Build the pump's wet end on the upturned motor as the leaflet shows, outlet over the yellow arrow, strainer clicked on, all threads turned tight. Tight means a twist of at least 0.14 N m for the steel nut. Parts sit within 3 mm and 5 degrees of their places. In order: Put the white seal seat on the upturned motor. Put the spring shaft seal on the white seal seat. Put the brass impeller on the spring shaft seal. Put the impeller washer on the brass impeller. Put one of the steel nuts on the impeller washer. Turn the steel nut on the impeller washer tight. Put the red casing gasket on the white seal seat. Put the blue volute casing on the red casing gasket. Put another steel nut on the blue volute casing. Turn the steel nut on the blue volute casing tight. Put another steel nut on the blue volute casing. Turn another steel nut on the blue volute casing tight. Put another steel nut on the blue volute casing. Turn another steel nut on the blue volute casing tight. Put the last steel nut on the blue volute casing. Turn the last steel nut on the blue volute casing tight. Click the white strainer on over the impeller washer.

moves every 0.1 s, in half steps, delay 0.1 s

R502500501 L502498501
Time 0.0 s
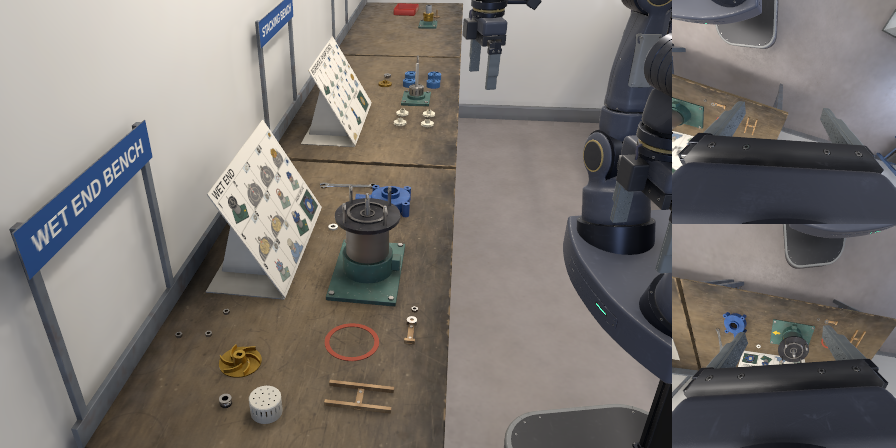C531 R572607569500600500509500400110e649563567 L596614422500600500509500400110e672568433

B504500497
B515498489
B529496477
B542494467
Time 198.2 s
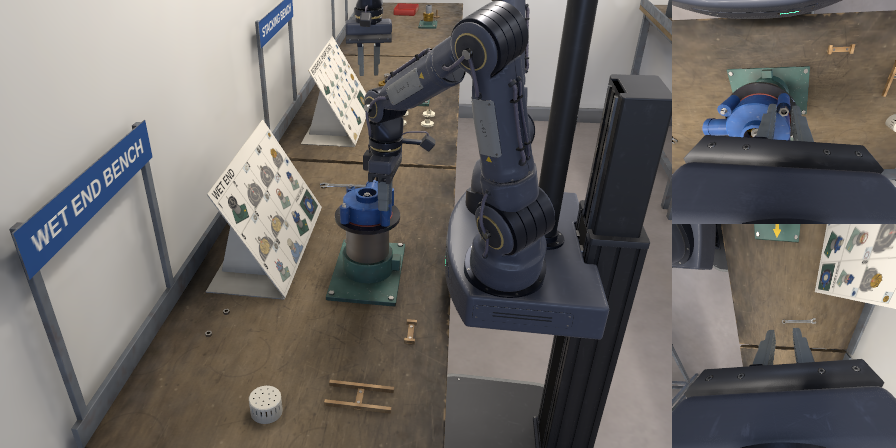C531 R516624635500600500400500503025e593567622 L521668545500600500481500402021e556565491

L503498500500380500500
L501500498500382500500
L501500498500380500500e522494521
L503500497499380502500
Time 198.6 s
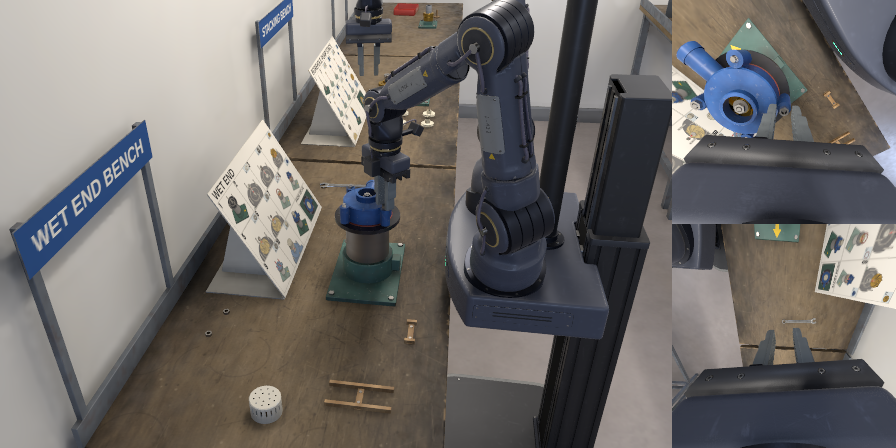C531 R516624635500600500400500503025e593567622 L521668545500600500564500423021e559564494

L503498500499382502500
L501498498502388501488
L501498498502428501500
L503500497500474500500
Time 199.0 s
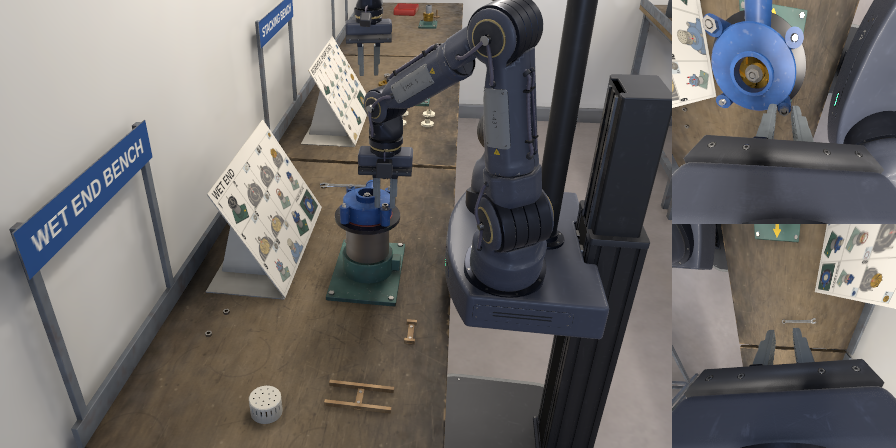C531 R516624635500600500400500503025e593567622 L521668545500600500600500493021e564563498

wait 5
L503502497
hold
hold
L503502497500548500500
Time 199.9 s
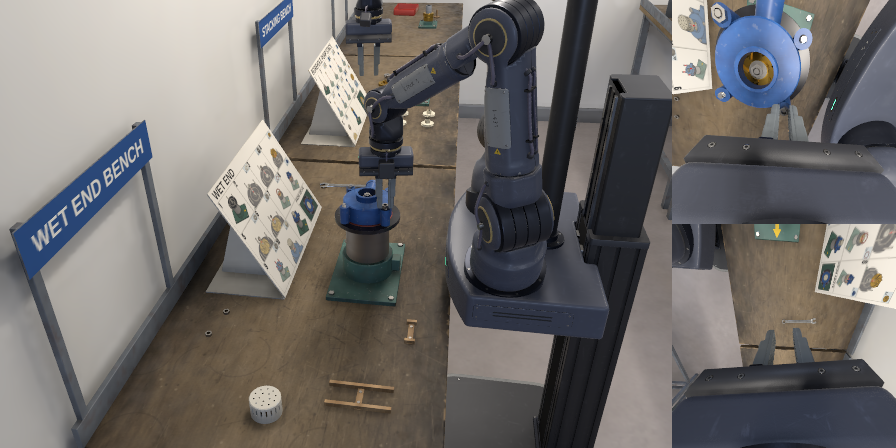C531 R516624635500600500400500503025e593567622 L521668545500600500600500498012e564563498

L503502497500596500500
L503502497500620500500
L503502497500622500500
L503502497500620500500
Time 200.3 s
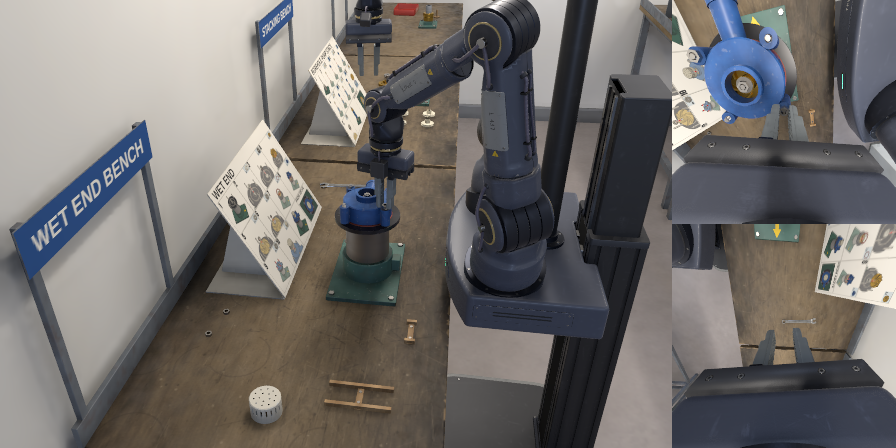C531 R516624635500600499400500503025e593567622 L521668545500600500584500446012e562564496

L503502497500624500500
L503502497500622500500
L503502497500620500500
L503502497500620500500
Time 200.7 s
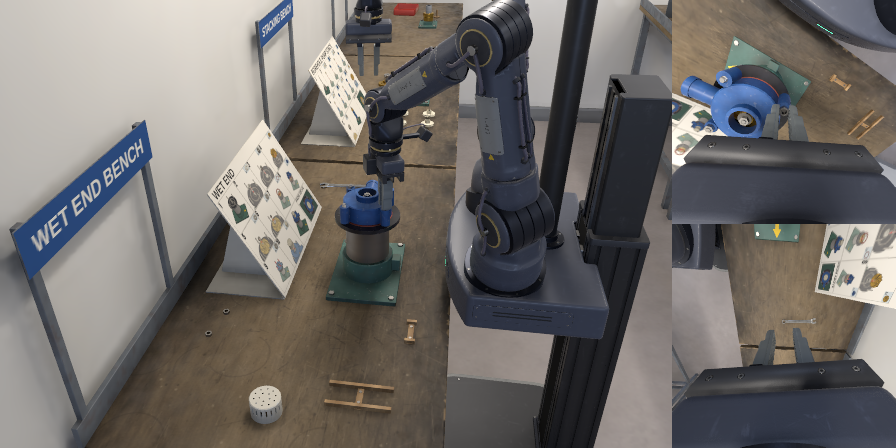C531 R516624635500600499400500503025e593567622 L521668545500600500513500401012e558565492

L503502497499622502500
L503502497499622502500
L501502496498622499500
L501502496498622499500
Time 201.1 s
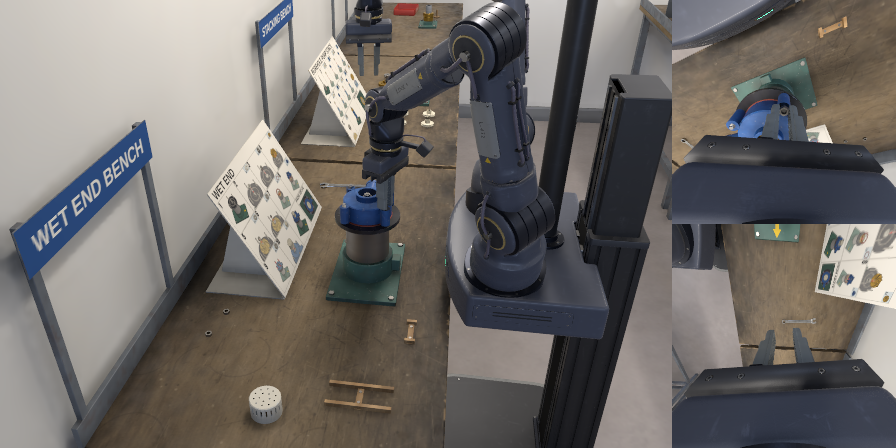C531 R516624635500600499400500503025e593567622 L521668545499600500433500426012e555565489

L501502496500620500500
L501502496500622500500
L501502496499620502500
L501502496499622502500
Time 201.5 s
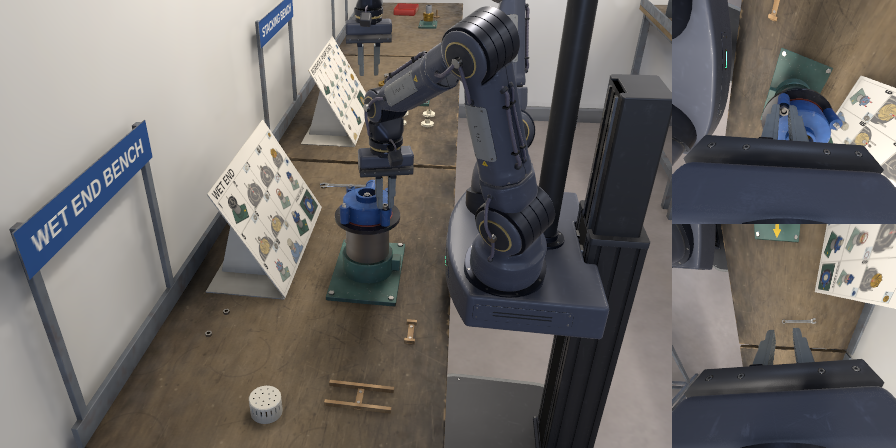C531 R516624635500600499400500503025e593567622 L521668545500600500400500504012e552566487

L501502496500620500500
L501502496500622500500e491504495
L501502496500622500500
L501502496499620502500
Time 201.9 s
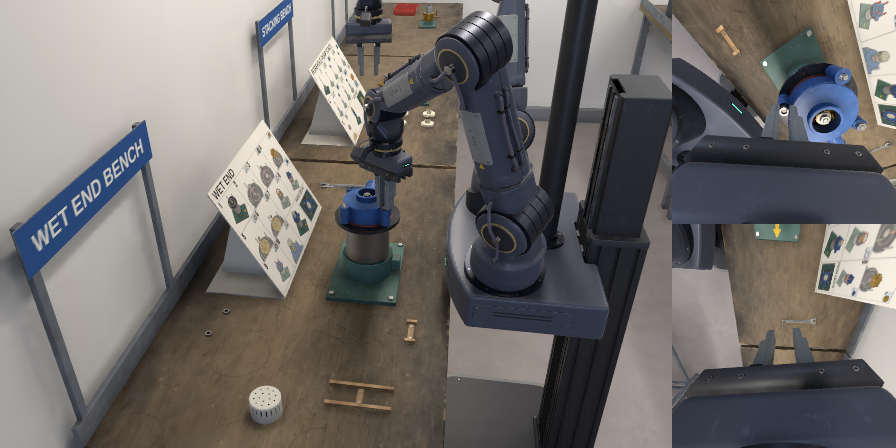C531 R516624635500600499400500503025e593567622 L521668545500600500439500580012e549567485

L501502496499622502500
L501502496500624500500
L501502496500614500509
L501502496500574500500
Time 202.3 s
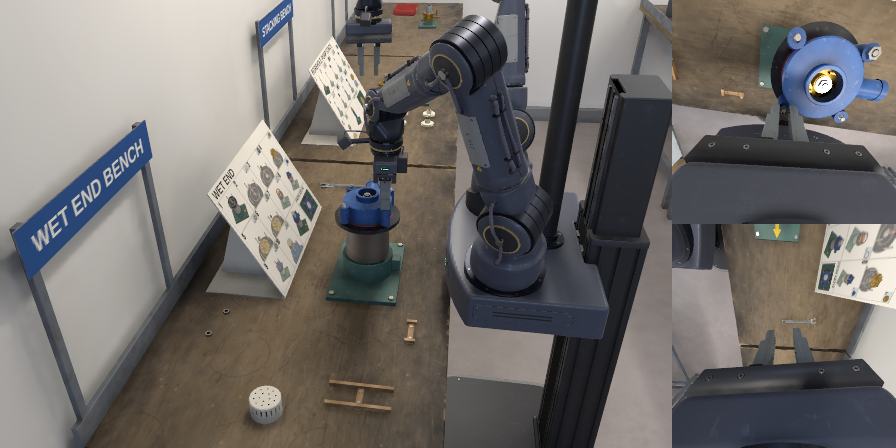C531 R516624635500600499400500503025e593567622 L521668545500600500521500598012e547569483

L501502496500528500500
hold
hold
hold
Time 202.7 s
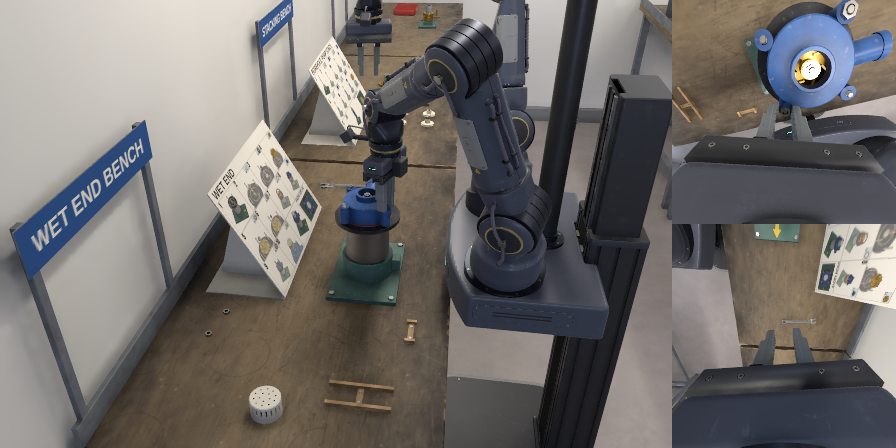C531 R516624635500600500400500503025e593567622 L521669544500600500551500586021e545569482

hold
L503498500499452502500
L503498500499404502500
L500498500502384501500
L500500500502380501500
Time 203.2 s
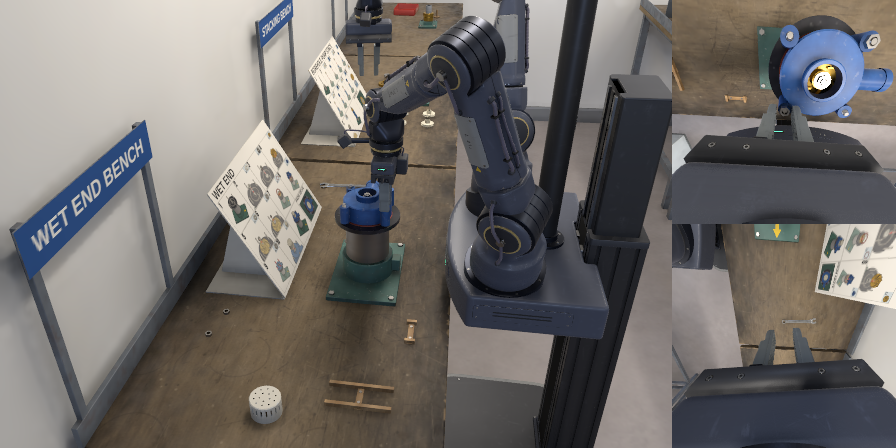C531 R516624635500600500400500503025e593567622 L521669545500600500510500599021e547569483

L501500498500380500500
L503498497500380500500
L501498498500378500500
L503500500500382500500
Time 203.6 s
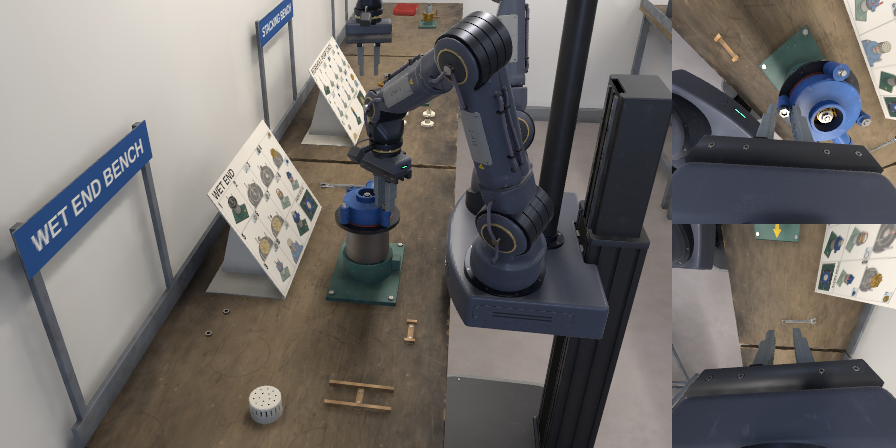C531 R516624635500600500400500503025e593567622 L521668544500600500430500572021e549567485

L501500498500380500500
L501498498500378500500
L501498498500382500500
L503500500500382500500
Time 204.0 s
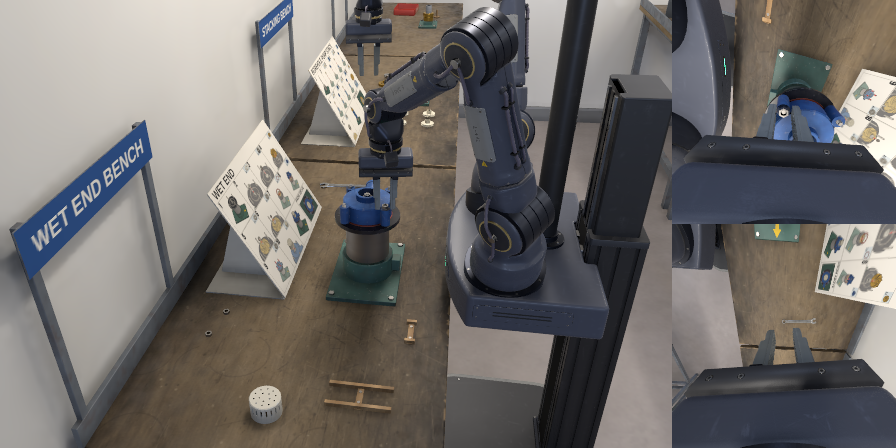C531 R516624635500600500400500503025e593567622 L521668545500600500400500492021e552566487

L503500500500380500500e517494517
L501500498500382500500
L501498498500380500500
L503498497500380500500
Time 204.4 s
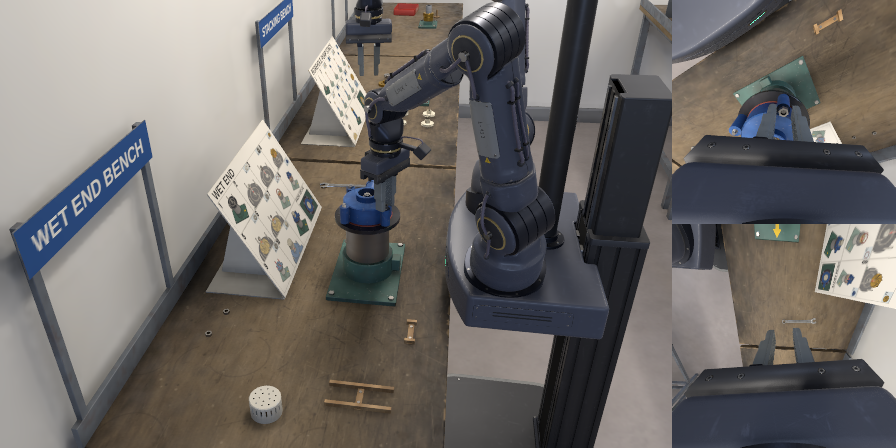C531 R516624635500600500400500503025e593567622 L521669545500600500442500419021e555565490

L501498498500380500500
L501500498500382500500
L501500498500382500500
L501500498499380502500
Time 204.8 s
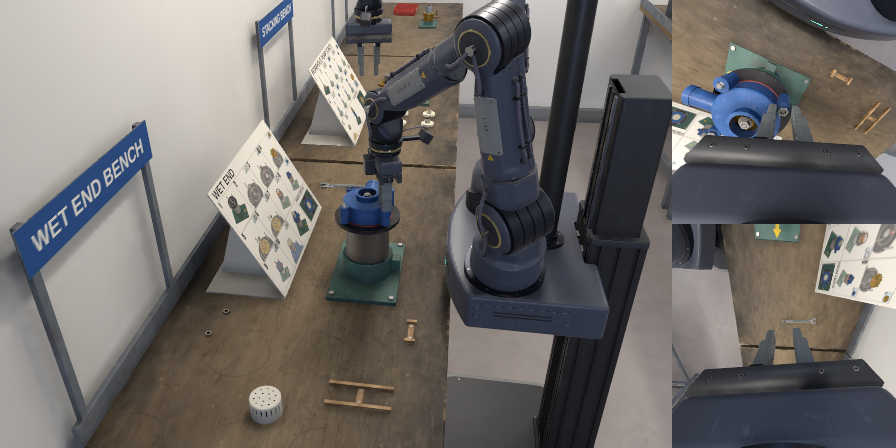C531 R516624635500600500400500503025e593567622 L521669545500600500524500403021e558565493

L503498500499378502500
L503498500500380500500
L501498498502380501500
L501500498502388501488e522496521
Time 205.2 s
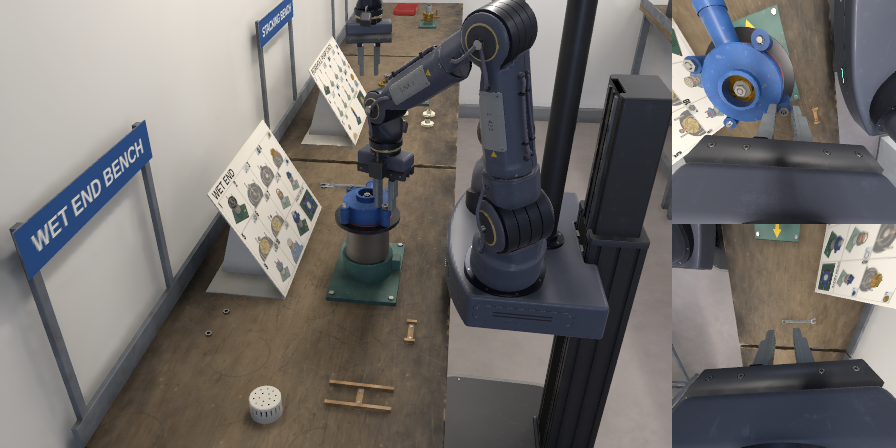C531 R516624635500600500400500503025e593567622 L521669545500600500590500457021e561564496

L503500497500430500500
L503500497500474500500
L501498498
hold
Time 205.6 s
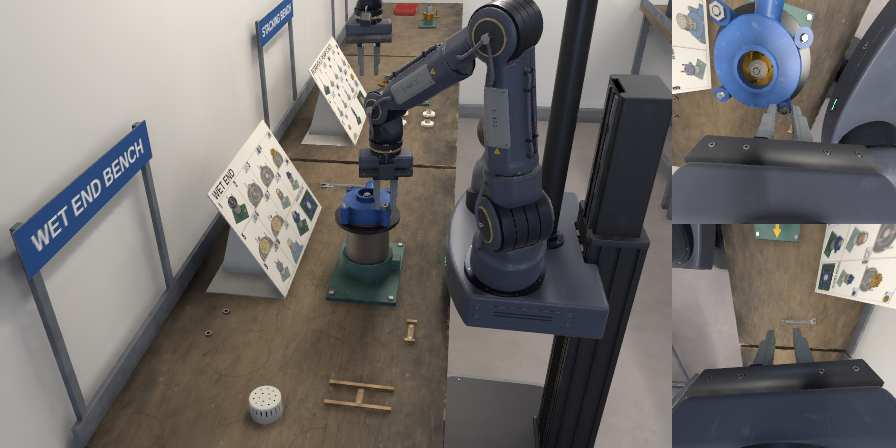C531 R516624635500600500400500503025e593567622 L521669544500600500600500498018e564563499

hold
L501498498500500500500
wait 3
L501498498500548500500
L501498498500596500500
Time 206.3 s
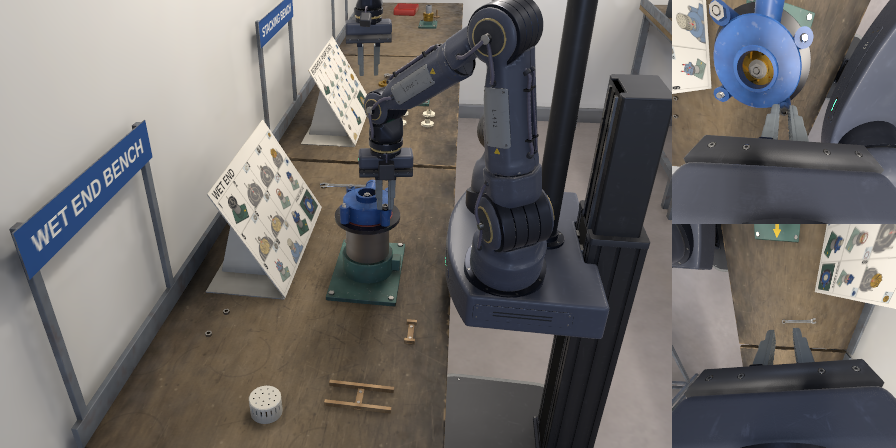C531 R516624635500600500400500503025e593567622 L521669544500600500600500498012e564563499

L501498498500620500500
L503498500500620500500
L503498500500620500500
L504498498500618500500
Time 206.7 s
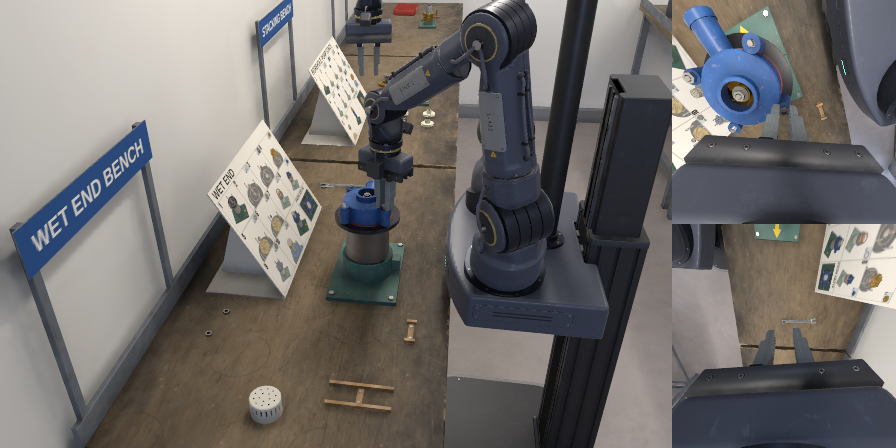C531 R516624635500600499400500503025e593567622 L521669545500600500570500429012e560564495

L504498498500620500500
L504498498498622499500
L505498497498622499500
L504498495498620499500
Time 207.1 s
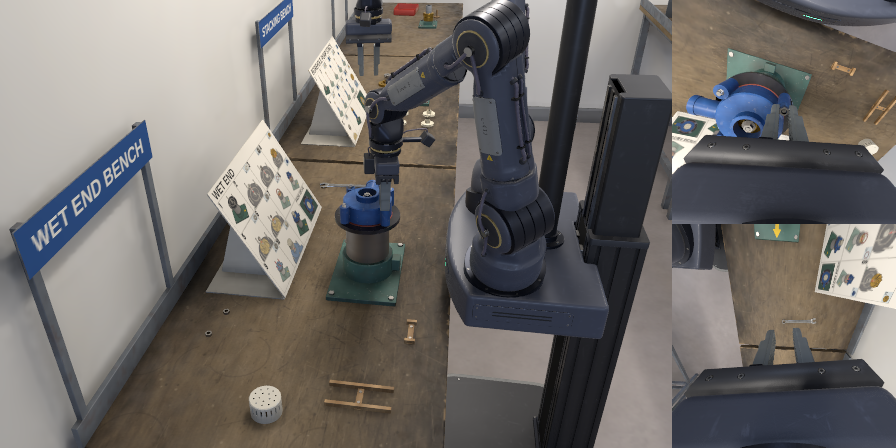C531 R516624635500600499400500503025e593567622 L520669545499600500490500400012e557565492

L504498495498620499500
L504498495498618499500
L504500495498620499500
L502500494498620499500
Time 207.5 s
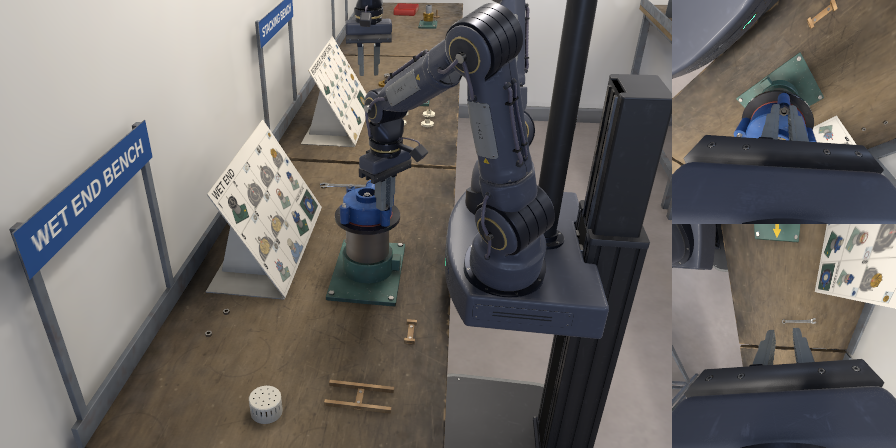C531 R516624635500600499400500503025e593567622 L521669545499600500418500443012e554566489

L502500494498620499500
L502500494500618500500
L502500494499620502500e492504494
L501500493499618502500
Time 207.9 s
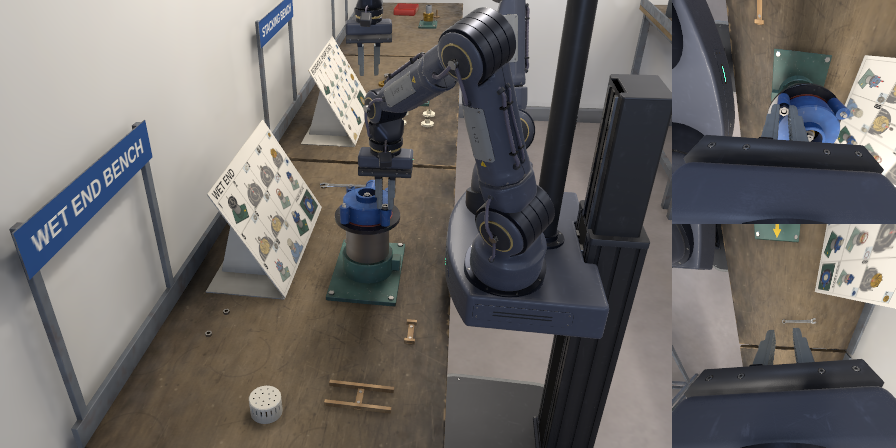C531 R516624635500600499400500503025e593567622 L521669545500600501404500527012e551567487

L499500494497622500500
L499500494497620500500
L499500494500618500500
L499500494500618500500
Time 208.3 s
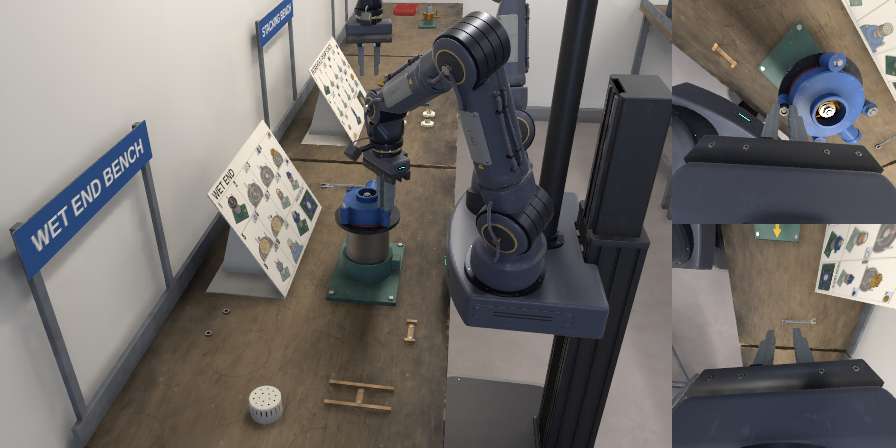C531 R516624635500600499400500503025e593567622 L521669545500600500459500591012e548568485

L498500496500620500500
L498500496500614500510
L500500497502572501509
hold
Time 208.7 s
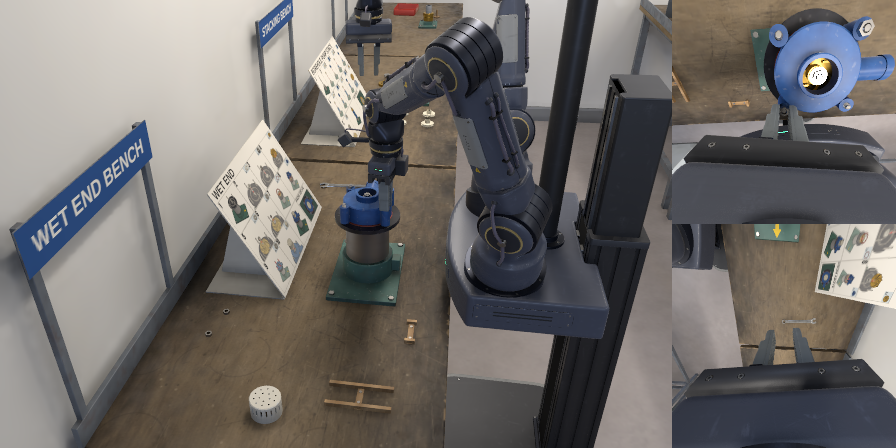C531 R516624635500600499400500503025e593567622 L521669545501600500541500591012e545569482

hold
L501498498499500502500
hold
L501500498500500500500
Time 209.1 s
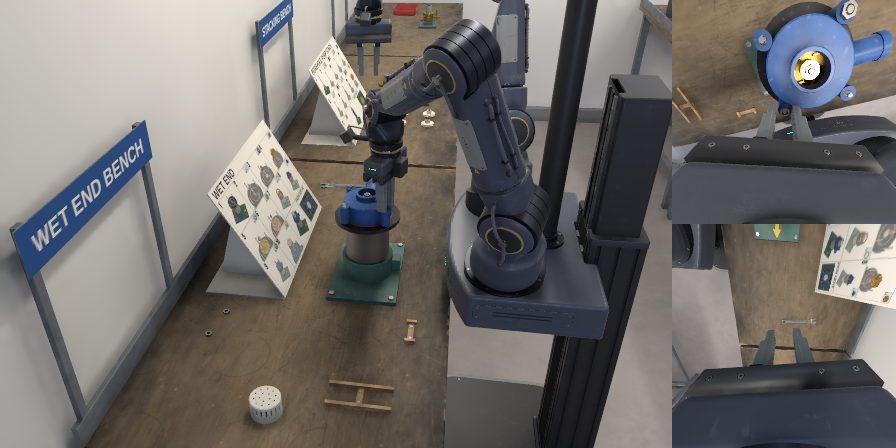C531 R516624635500600500400500503025e593567622 L521669545500600500552500586021e545570482

L501500498
hold
hold
hold
L501498498500452500500
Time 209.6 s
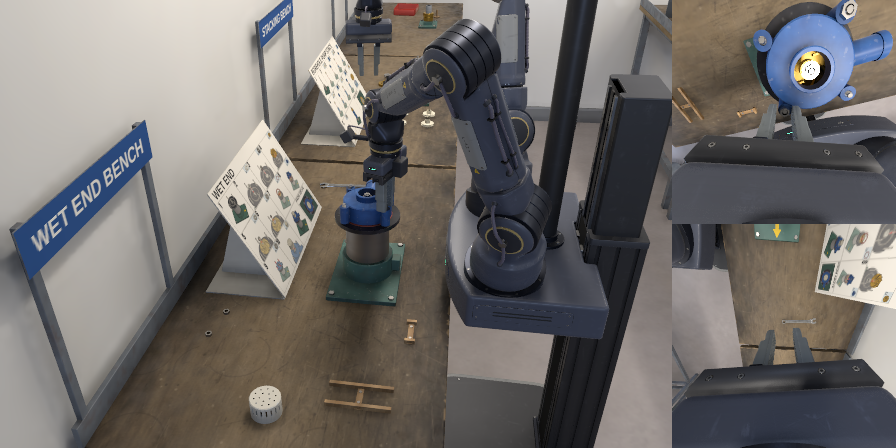C531 R516624635500600500400500503025e593567622 L521669545500600500552500586021e545570482

L501500498500402500500
L503500500500380500500
L503498500500382500500
L501498498500382500500
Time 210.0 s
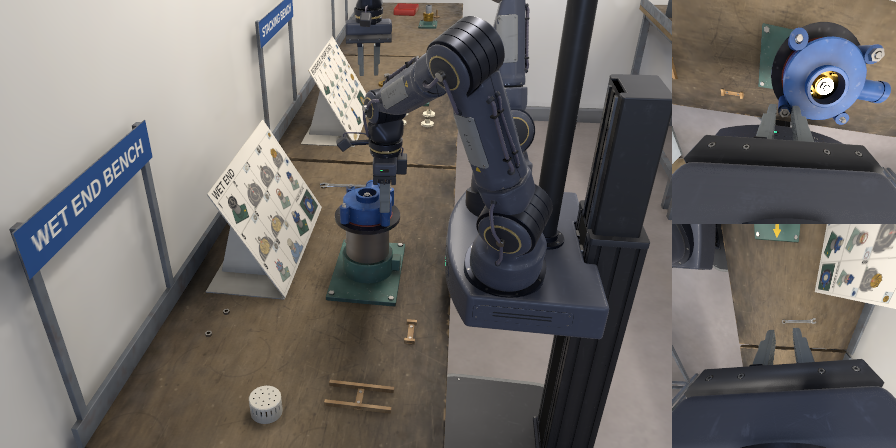C531 R516624635500600500400500503025e593567622 L521669545500600500498500600021e547569484

L501498498500382500500
L503500497499378502500
L504498498499378502500e520492514
L503498500500382500500
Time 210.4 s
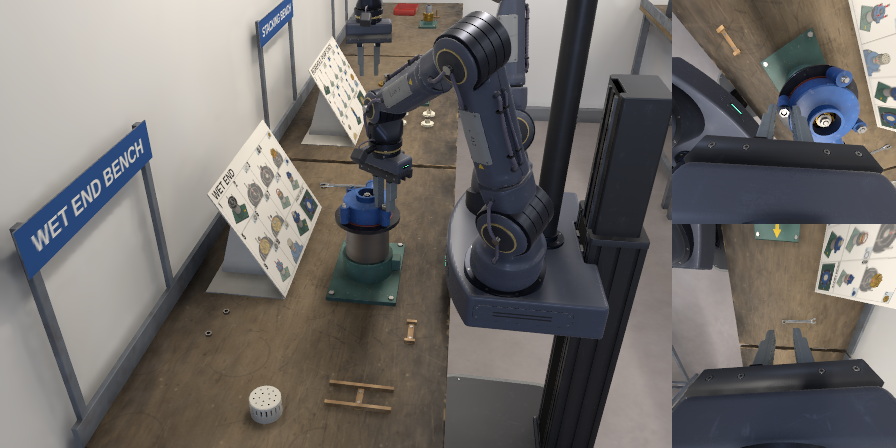C531 R516624635500600500400500503025e593567622 L521669544500600500422500563021e549567486

L500498500502382501500
L500500497500380500500
L503500497500378500500
L503500500500382500500
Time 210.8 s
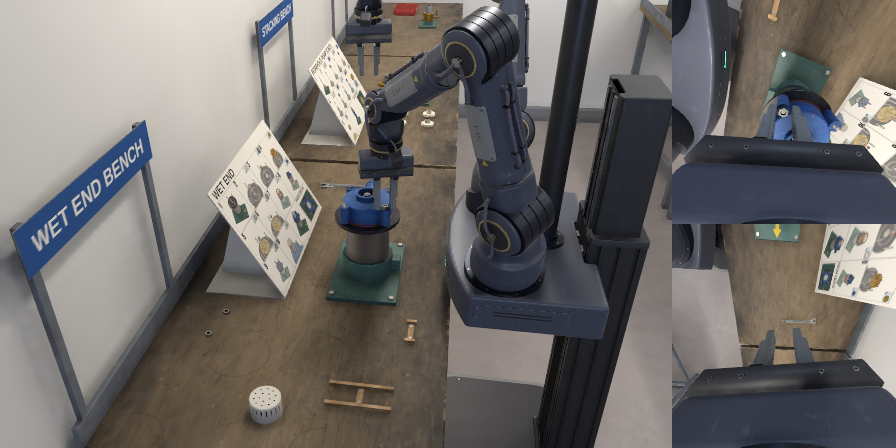C531 R516624635500600500400500503025e593567622 L521669545500600500402500481021e553566488

L503498500500380500500
L501498498500380500500
L501498498500380500500
L501500498500378500500
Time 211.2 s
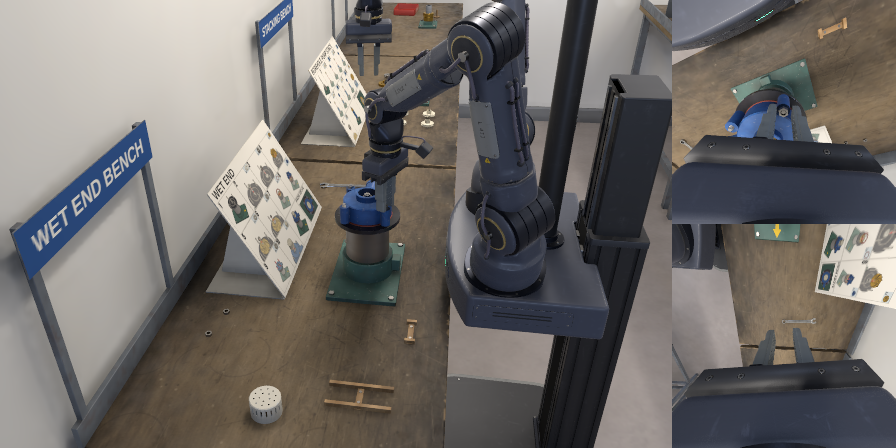C531 R516624635500600500400500503025e593567622 L521669544500600500450500413021e555565490

L501500498500380500500
L501500498500380500500e520494519
L503498500499380502500
L503498500499378502500
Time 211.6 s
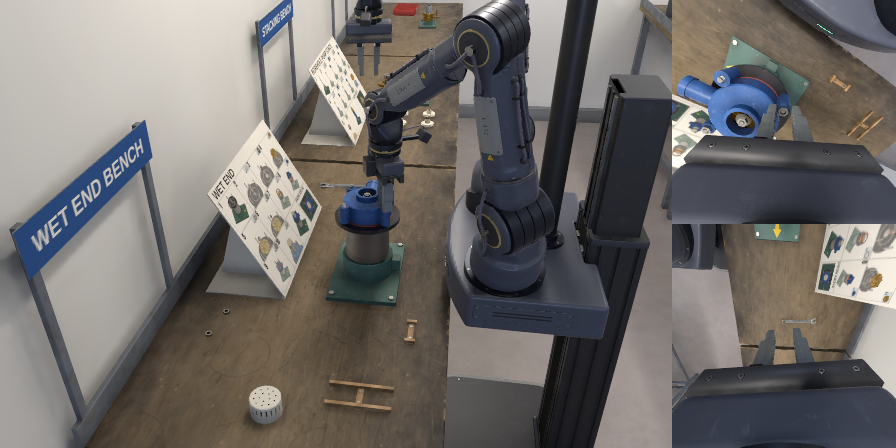C531 R516624635500600500400500503025e593567622 L521669544501600500535500406021e558564494

L501500498502380501500
L501500498502382501500
L503498497500388500488
L501498498500430500500
